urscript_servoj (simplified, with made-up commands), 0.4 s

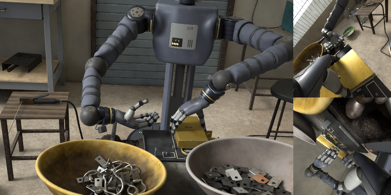R joints 54 26 -58 47 143 -96 77, 550 -84 739, -31 77 56, -20 52 -83, 62, tips 15 8 124, 21 86 126, 4 85 125, -12 86 122, -28 91 109. L joints 91 34 -106 89 109 -42 -37, 555 63 683, 6 4 -100, -16 99 3, 96, tips 14 12 123, 21 -108 122, 4 -105 126, -13 -104 122, -28 -105 101. Torso joints 465. Base. Camera 1660 26 1296, -90 -10 -42, -14 99 6
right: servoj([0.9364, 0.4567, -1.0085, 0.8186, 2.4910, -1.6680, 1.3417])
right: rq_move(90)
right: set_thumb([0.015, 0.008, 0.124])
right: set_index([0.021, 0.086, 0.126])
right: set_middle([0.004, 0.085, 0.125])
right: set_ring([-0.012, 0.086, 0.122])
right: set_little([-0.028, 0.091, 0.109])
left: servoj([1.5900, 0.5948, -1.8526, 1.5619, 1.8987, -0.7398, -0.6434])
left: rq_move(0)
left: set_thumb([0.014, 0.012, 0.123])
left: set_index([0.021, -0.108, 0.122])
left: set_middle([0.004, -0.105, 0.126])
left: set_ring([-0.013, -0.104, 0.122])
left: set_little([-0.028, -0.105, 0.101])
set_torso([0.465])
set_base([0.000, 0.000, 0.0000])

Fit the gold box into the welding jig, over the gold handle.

right: servoj([0.9357, 0.4581, -1.0082, 0.8212, 2.4912, -1.6671, 1.3420])
right: set_thumb([0.015, 0.008, 0.125])
right: set_index([0.021, 0.085, 0.126])
right: set_ring([-0.012, 0.085, 0.122])
right: set_little([-0.027, 0.090, 0.109])
left: servoj([1.5541, 0.5876, -1.8328, 1.5256, 1.9326, -0.7570, -0.6906])
left: rq_move(22)
left: set_thumb([0.014, -0.024, 0.127])
left: set_index([0.021, -0.092, 0.126])
left: set_middle([0.005, -0.091, 0.127])
left: set_ring([-0.012, -0.095, 0.124])
set_base([0.000, 0.000, 0.0003])
